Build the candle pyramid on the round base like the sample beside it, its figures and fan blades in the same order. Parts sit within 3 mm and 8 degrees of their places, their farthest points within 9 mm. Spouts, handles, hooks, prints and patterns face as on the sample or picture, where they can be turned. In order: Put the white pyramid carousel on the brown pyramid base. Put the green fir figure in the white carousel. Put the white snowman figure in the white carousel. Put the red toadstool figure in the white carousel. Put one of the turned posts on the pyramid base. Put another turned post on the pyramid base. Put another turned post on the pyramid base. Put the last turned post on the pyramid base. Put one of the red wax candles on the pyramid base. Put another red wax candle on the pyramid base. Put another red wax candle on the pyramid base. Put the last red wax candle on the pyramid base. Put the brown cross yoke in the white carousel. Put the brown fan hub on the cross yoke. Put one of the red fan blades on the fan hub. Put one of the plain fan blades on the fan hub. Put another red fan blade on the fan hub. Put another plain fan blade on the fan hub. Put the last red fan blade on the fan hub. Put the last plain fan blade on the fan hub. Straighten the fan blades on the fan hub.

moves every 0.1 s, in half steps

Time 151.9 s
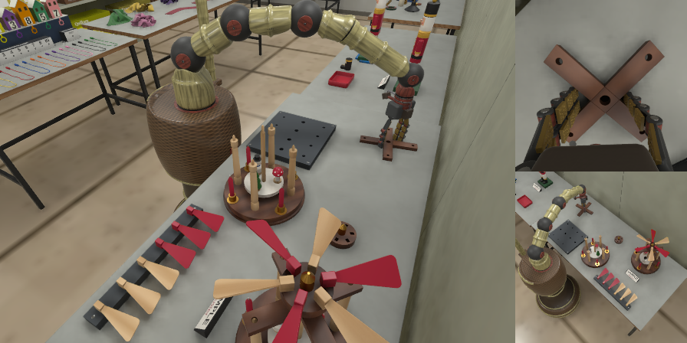C542 R630684499500600500410500456078e535569513

R497498500500500500490
R497498500500500500490
hold
hold
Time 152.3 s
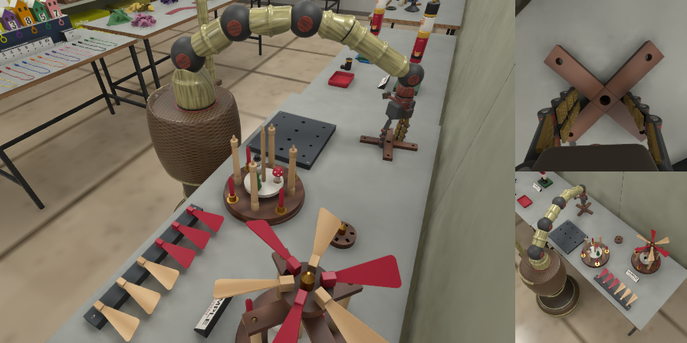C542 R630684499500600500410500456077e535569513

hold
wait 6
R494484499
R493466498
R484434492
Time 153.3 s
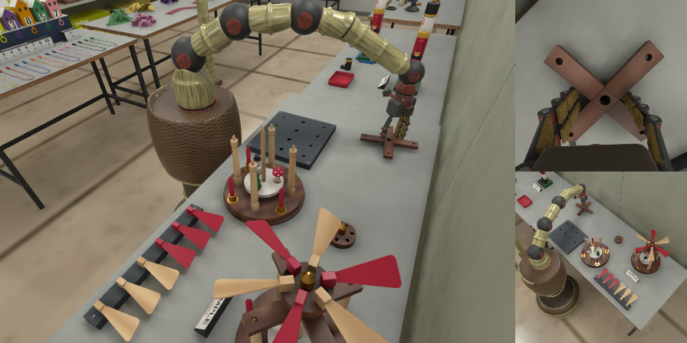C542 R630680499500600500410500456077e534567513

R469412486
R449406473
R432418464
R421434460
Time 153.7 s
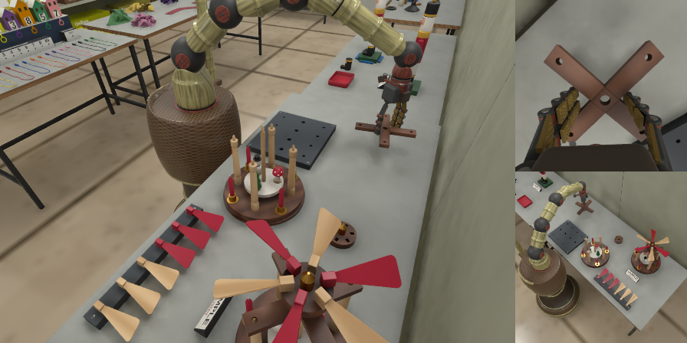C542 R618662493501600500410501456077e525549511

R416442456
R412446454501498502500
R411448453
R411450453
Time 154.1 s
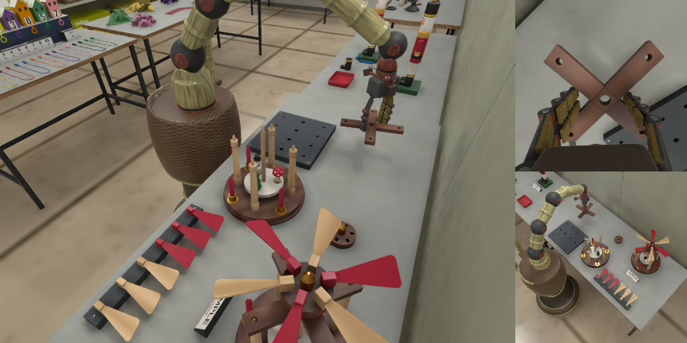C542 R600652483501600501411501455077e511532507

R412448451
R411448452
R411448452
R411448452
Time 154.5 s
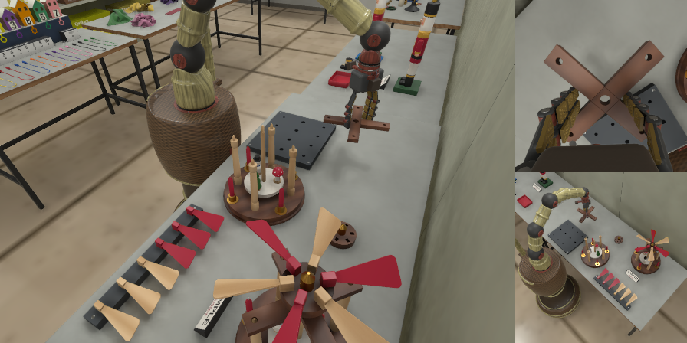C542 R581641473501600501411501455077e496520505

R411450453
R411450453
R411450453
R411448453
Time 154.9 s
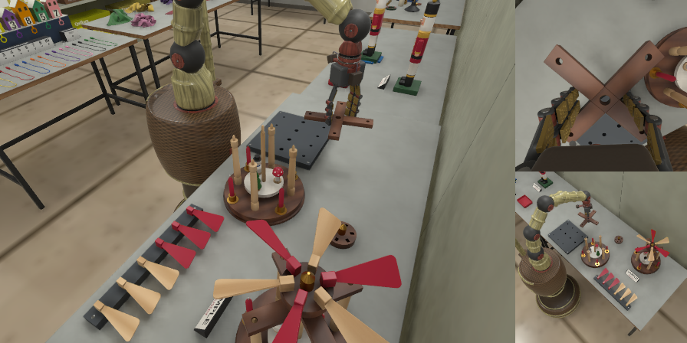C542 R562631463501600501411501455077e481510504

R411448453
R411448450
R411450450
R411448453
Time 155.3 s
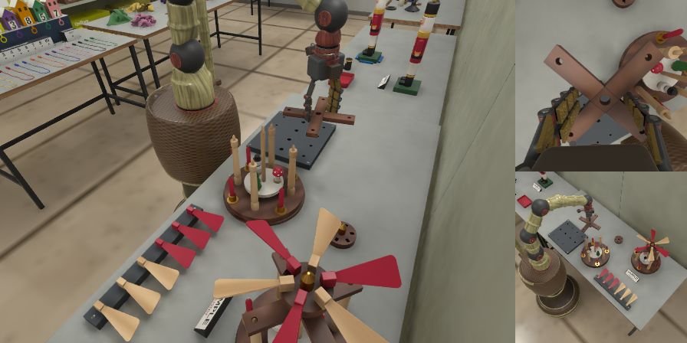C542 R543621453501600501411501455077e467504505

R411448453
R412448451
R411450453
R411450450
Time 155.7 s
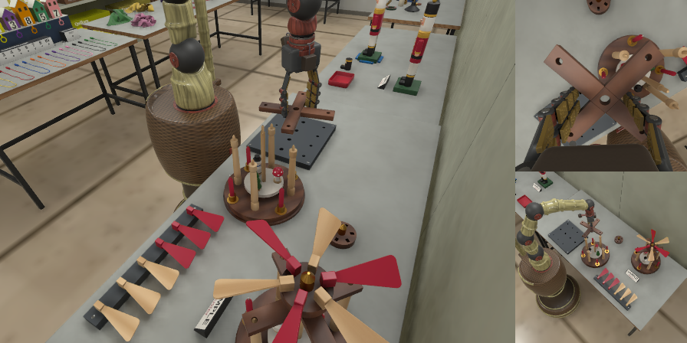C542 R525610443501600501411502455077e455499507

R409452451
R408462449
R409478451
R431512462
